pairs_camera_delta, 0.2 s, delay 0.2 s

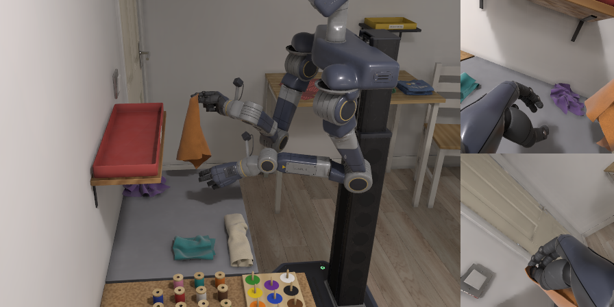R -128 -193 1733, -99 3 10, 8 -44 89, 0, tips 17 47 122, 25 54 125, 5 48 123, -10 43 56, -22 42 51. L -78 79 1714, -53 23 82, 80 -19 57, 32, tips 15 -24 125, 24 -70 126, 6 -70 126, -10 -40 66, -21 -39 60. Base. Camera 942, 0 -90 -44

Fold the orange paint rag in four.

R: position x=+0 y=+0 z=+0 thumb thumb_x=+1 thumb_y=+20 thumb_z=-10 index index_x=-4 index_y=-14 index_z=-6 middle middle_x=+0 middle_y=-9 middle_z=-5 ring ring_x=+0 ring_y=+0 ring_z=+0 little little_x=+0 little_y=+0 little_z=+0 | L: position x=-2 y=-2 z=+8 rotation rx=+2.6 ry=-3.7 rz=-0.3 grip=-1 thumb thumb_x=+0 thumb_y=+0 thumb_z=+0 index index_x=+0 index_y=+1 index_z=+0 middle middle_x=+0 middle_y=+0 middle_z=+0 ring ring_x=+0 ring_y=+0 ring_z=-1 little little_x=+0 little_y=+0 little_z=+0 | base forward=+0 left=+0 turn_left=+0.0
